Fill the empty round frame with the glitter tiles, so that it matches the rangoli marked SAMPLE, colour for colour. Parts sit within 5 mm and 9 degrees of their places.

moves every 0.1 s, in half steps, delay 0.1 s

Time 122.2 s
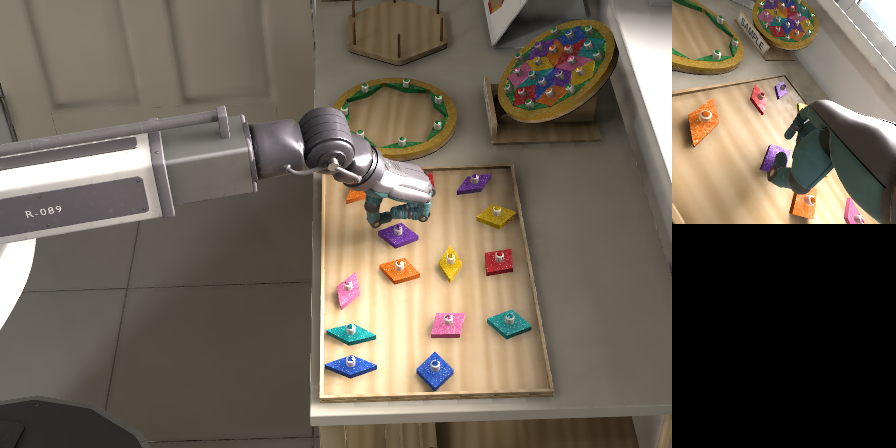C543 R514780553500600501594500535007t517529604i518567605m506536586r492532578l482532570e465729535

hold
hold
hold
R500510500t500504500i500496499
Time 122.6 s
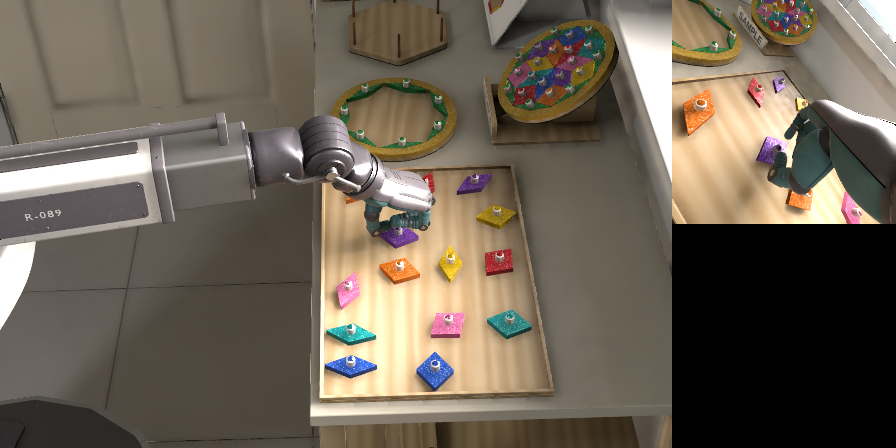C543 R514781551500600500594500535007t517529604i518567605m506536586r492532578l482532570e465730533

R500520500t500505500i500495499
R502522498i500495499
R502514498i500495499
Ri501495499
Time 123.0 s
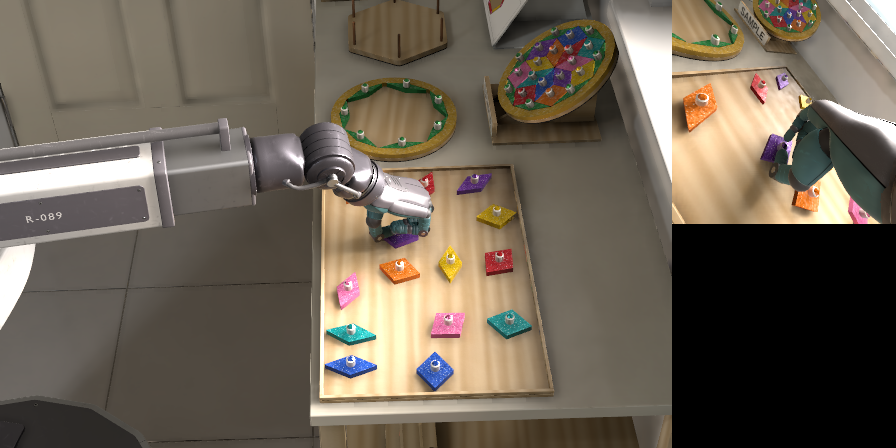C543 R514784551500600500594500535001t517533604i518562604m506536586r492532578l482532570e465732533

R500502498t500502500
Rt500503500i501496499
Rt500500499i500499499
Rt500501499i500498499m501499498r500499497l501500498
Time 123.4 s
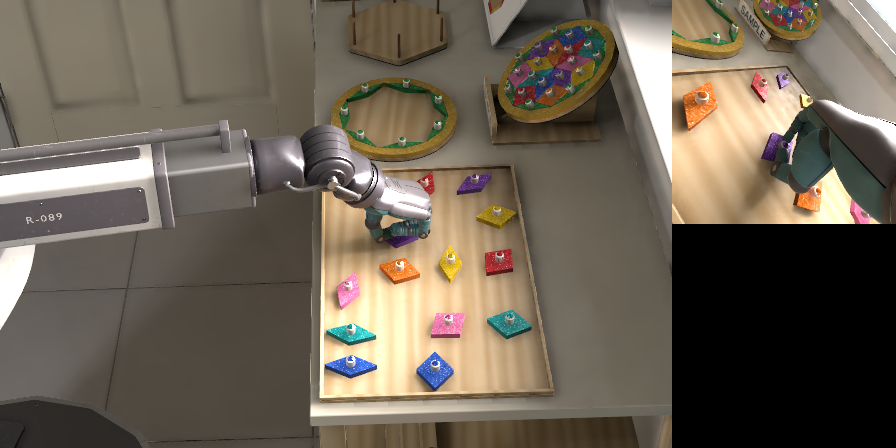C543 R514785551500600500594500535000t517535605i519558604m506536586r492532578l482532570e465733533

Rt501501498m501499496r500499496l501499496
R500498498t501503499i501497499m501498496r500499496
R500486498m500498496r500499496l501499496
R500472500t500502499m500499496r500499496
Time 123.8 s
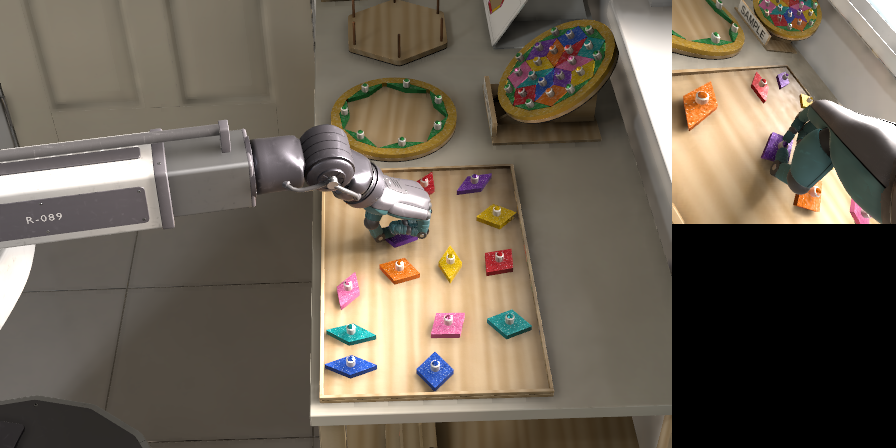C543 R514784551500600500594500535000t518535604i519558604m507534583r492531575l482531566e465733533

R500464508500498500500r500499496l501500498
R502466518500496500500m500500497r500499496l501500498
R501476538500494500500r500500497
R501484558500492500500
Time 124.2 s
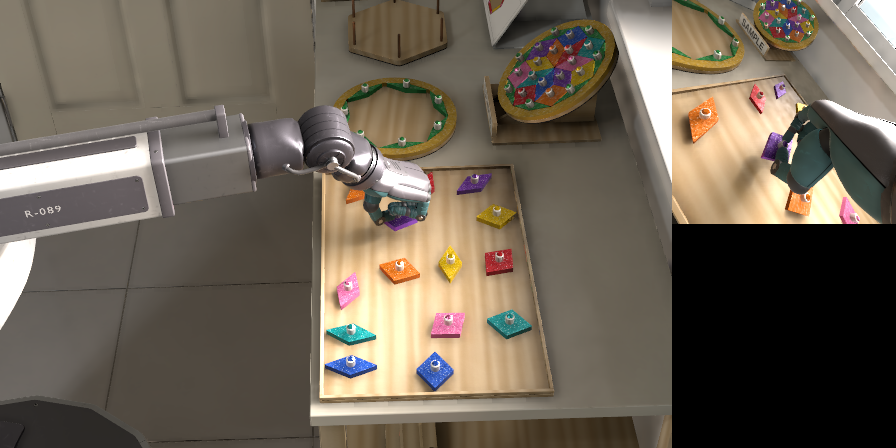C543 R514778554500600500593500537000t518536604i520558604m507534579r492529571l483531563e465728535

R500492580500490500500
R500496594502490500500
R500500602502490500500
R500500602502490500500
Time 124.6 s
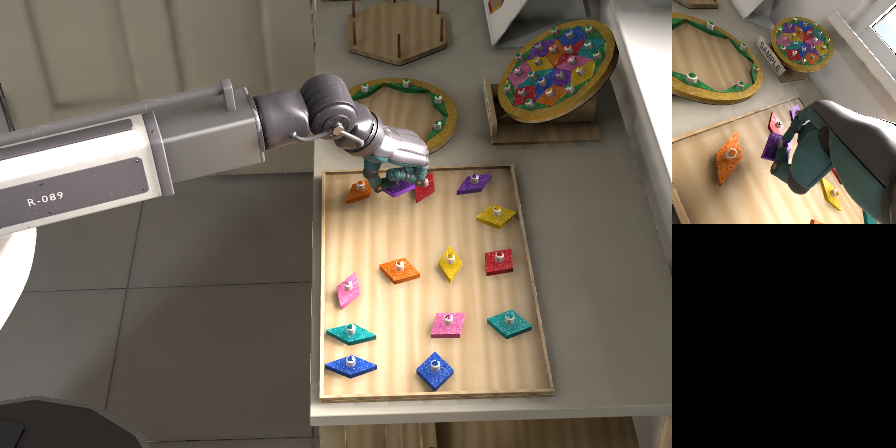C543 R514776572500600500590500543000t518536604i520558604m507534578r492530570l483531562e467726547

R501500604500488500500
R500498602502488500500
R500498602502490500500
R500500602502490500500
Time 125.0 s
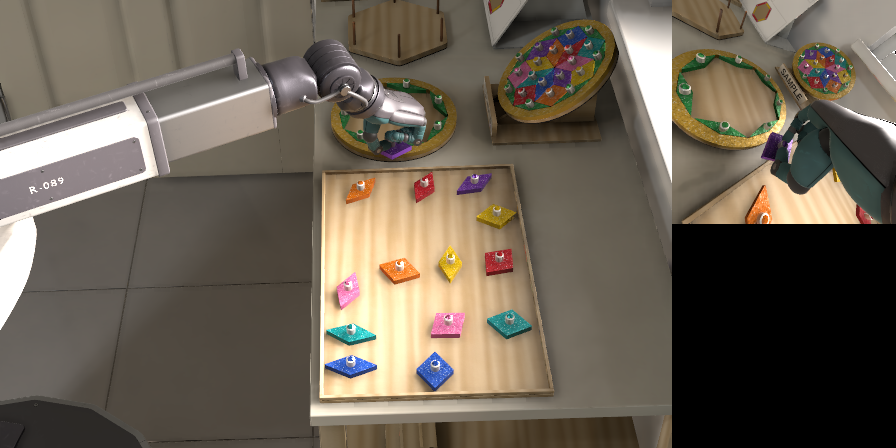C543 R514776594500600500586500550000t518536604i520558604m507534578r492530570l483531562e469726565

R501500604502490500500
R500498602502490500500
R500498602502490500500
R502500600502490500500
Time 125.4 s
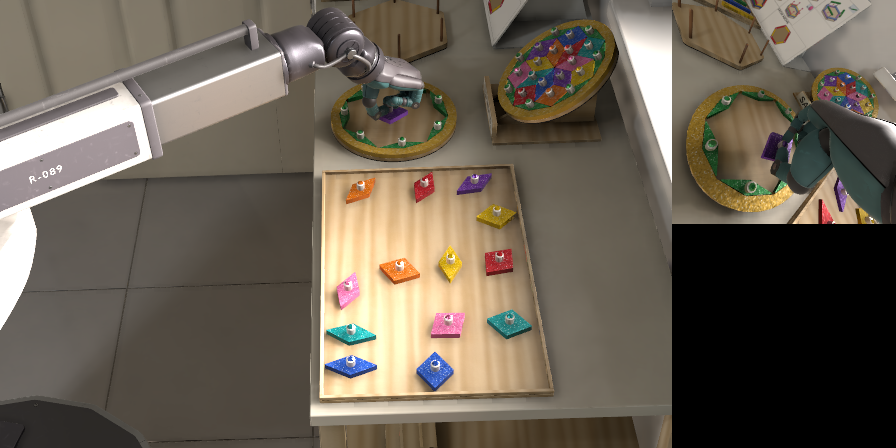C543 R514776616500600499583501556000t518536604i520558604m507534578r492530570l483531562e472726583

R502504590502488500500
R502506574502490498500
R499508552502492498500
R501506532500494500500
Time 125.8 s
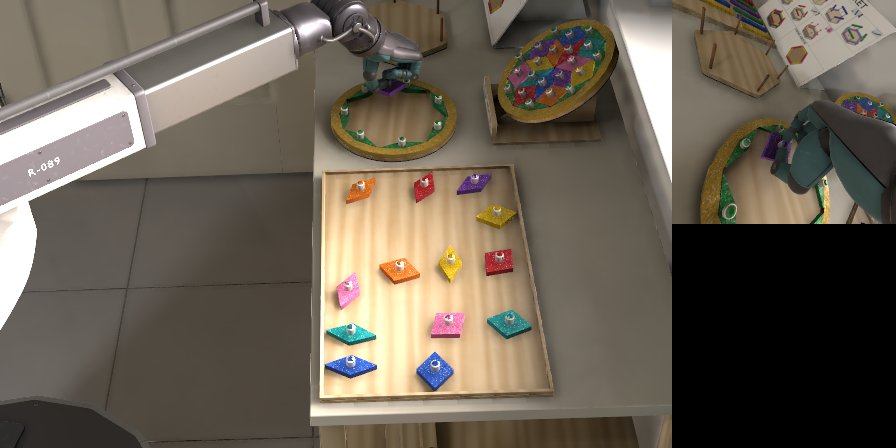C543 R515777634500600500578500562000t518536604i520558604m507534578r492530570l483531562e475726599

R500504514
hold
R500500498502500500500
hold
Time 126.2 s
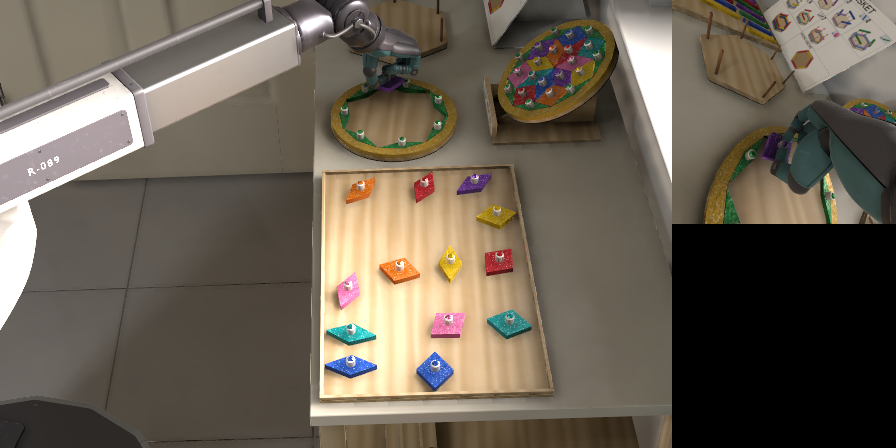C543 R515778637500600499577500564000t518536604i520558604m507534578r492530570l483531562e475727602

hold
R502510496
R502520496500498500500
R502522496
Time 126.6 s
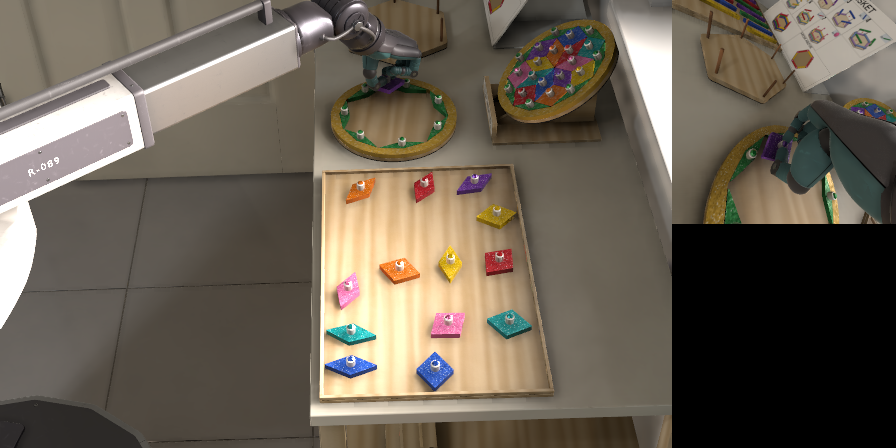C543 R515780637500600500577500564000t518536604i520558604m507534578r492530570l483531562e475728602

R502516498
R502512500
R500510502
R500506502
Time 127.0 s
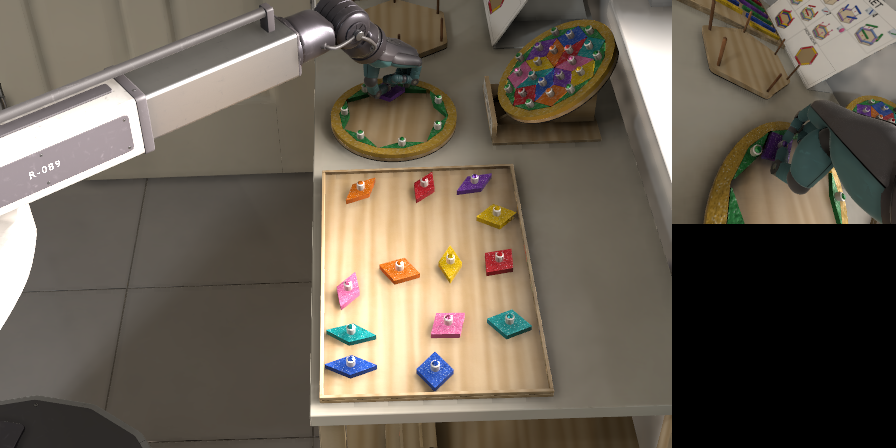C543 R515783637500600500576500565000t518536604i520558604m507534578r492530570l483531562e476731602

R500504502
R500502502
hold
hold
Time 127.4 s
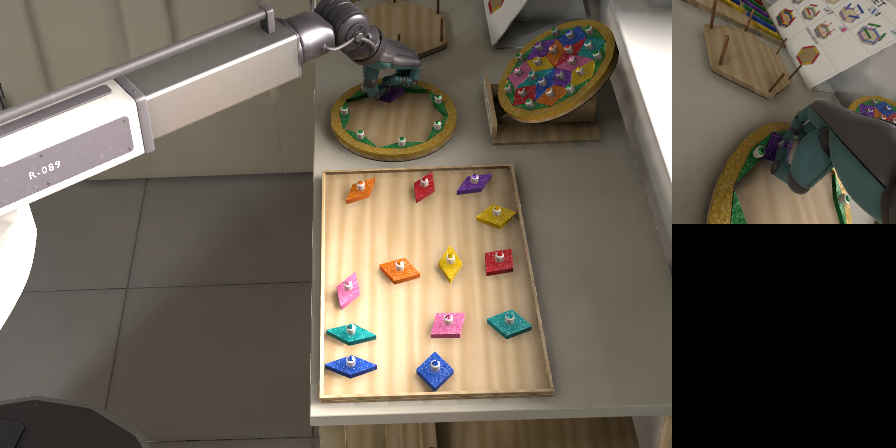C543 R515784638500600500576500565000t518536604i520558604m507534578r492530570l483531562e475732603

Rt500501499m500500499
R502498498t500501500i500499500
Rt500499500i500501500m500500501r500501500
R500498498m500500501r500501500
Rt500498500i500501500r500499500
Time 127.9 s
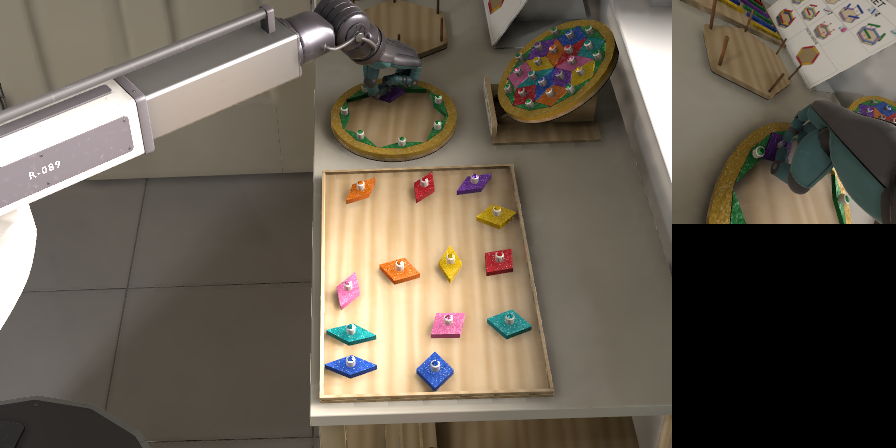C543 R515784638500600500576500565000t518535604i520559604m507534577r492530570l483531562e476732603

Ri500501500r500499500
R502498498t500496501i500503500
R502496498t500494500i499507501m500501503r500501502l500500502
R502484498t500496500m500502505r499501503
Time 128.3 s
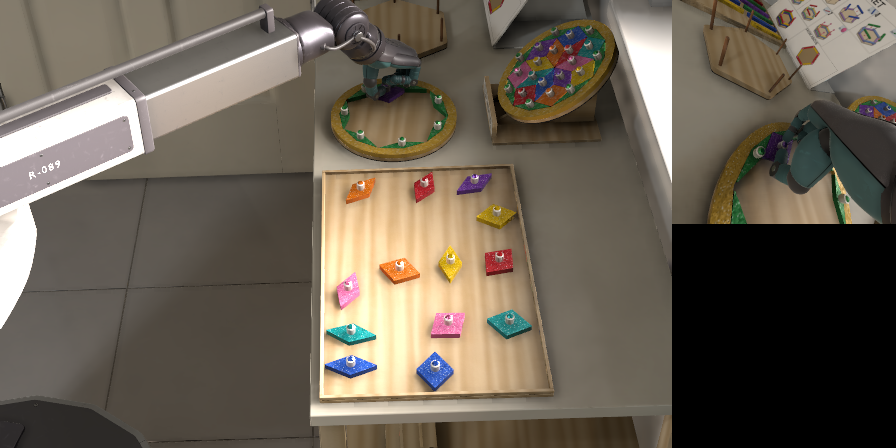C543 R515784638500600500576500565000t518533605i520561604m507534578r492529571l483531562e475732603

R502472496t500498499m500502506l500500502
R504468490i499501500m499502505r499501503l500500502
R510474480500498500500m499501504r500501503l500501502
R517486464r500501503l500501502
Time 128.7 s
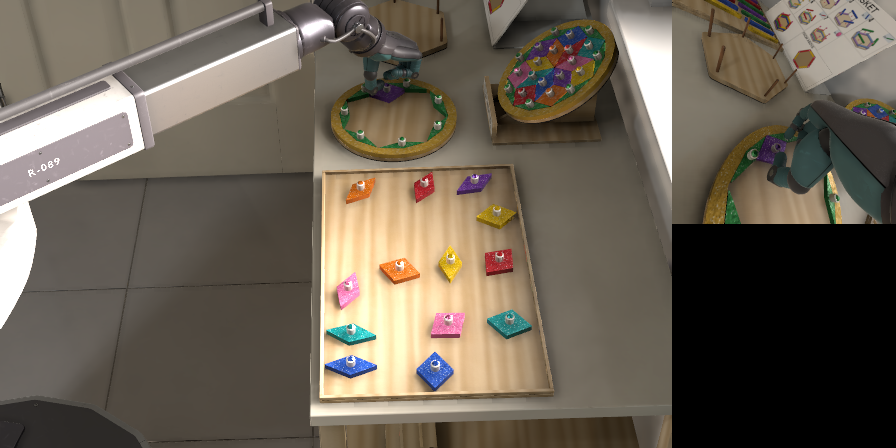C543 R515779637500600500576500565007t518529604i519567605m507536584r491530574l483531565e476728602

R527496443500498500500l500501502
R536500423502496500500r500500502l500501505
R544500409
R548498403500496500500l500501502
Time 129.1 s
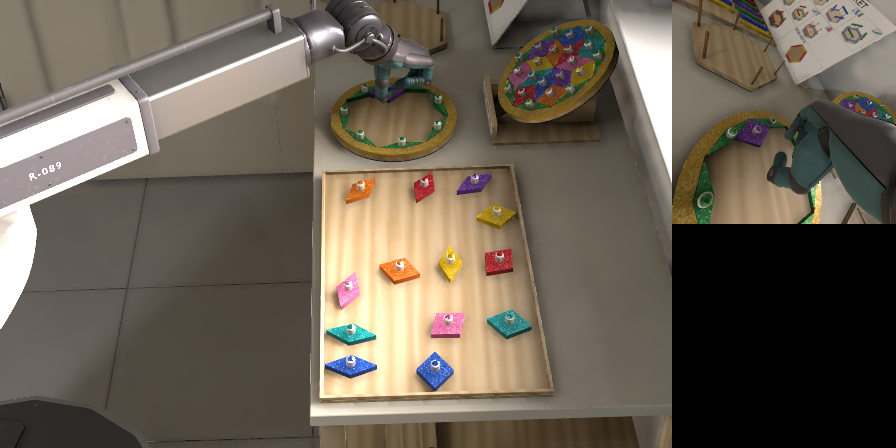C543 R520778626500600500575500566007t518529604i518567605m506536586r491531577l482532568e480727592

R548498403l500501501
R546500403500496500500
R546500403l500500501
R546500403500498500500
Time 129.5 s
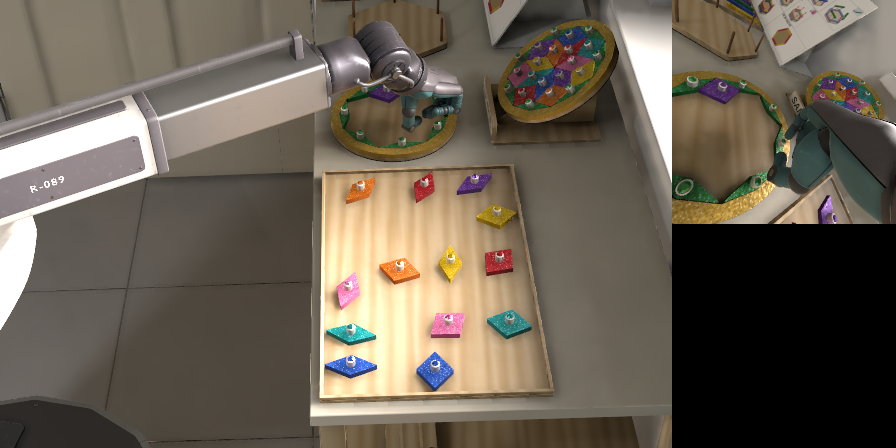C543 R529778606500600501573499568007t518529604i518567605m506536586r492531579l482533570e489727574

R546500403498498500500
R546500403498496500500
R546498403
R546498403500496500500
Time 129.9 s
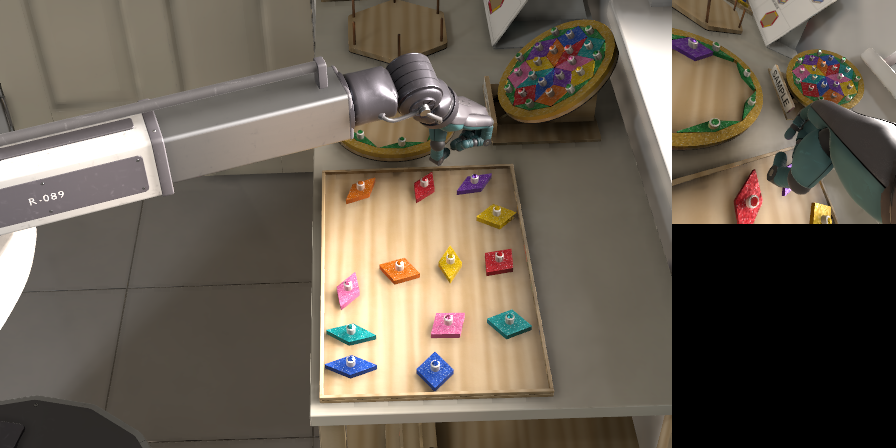C543 R539778586500600500571500570007t518529604i518567605m506536586r492531579l482532570e498727557

R544500405
R542508415500498500500
R534512429500498500500
R525512447500496500500
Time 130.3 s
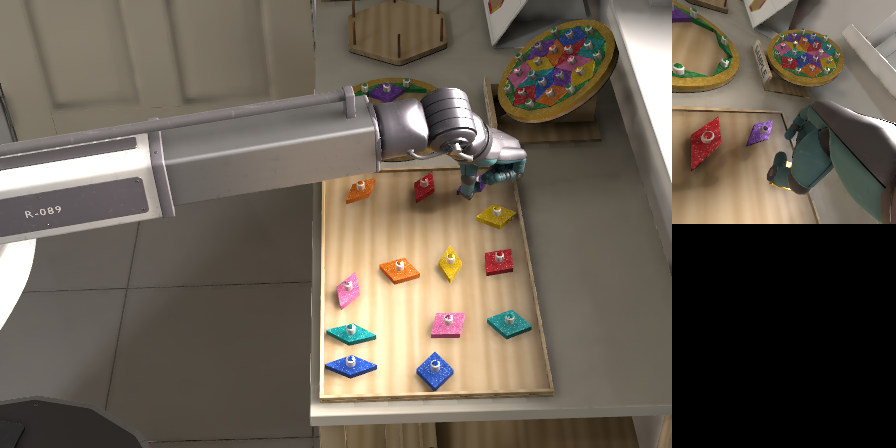C543 R548778567500600501570499571007t518529604i518567605m506536586r492531579l482532570e506728540

R515510466
R506506484
hold
hold
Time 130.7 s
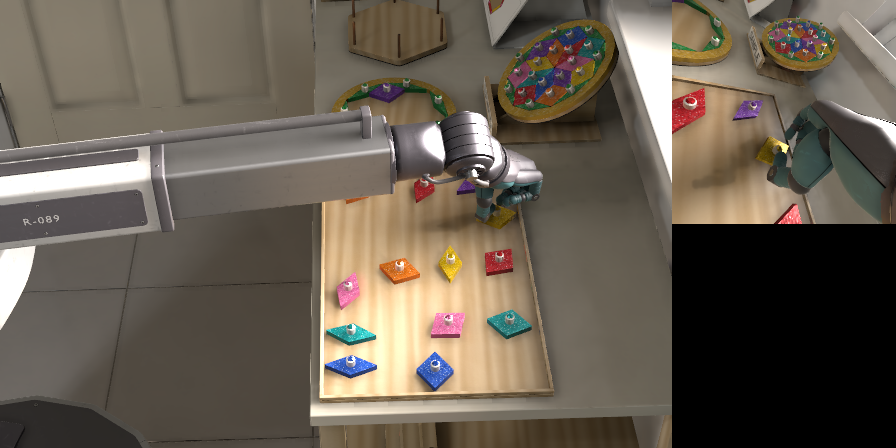C543 R551781559500600501569499573007t518529604i518567605m506536586r492531579l482532570e510730533

hold
R500510500t499503500i500497499
R500520500t499505500i500495499
R500520500
R500512498t500503500i500496499
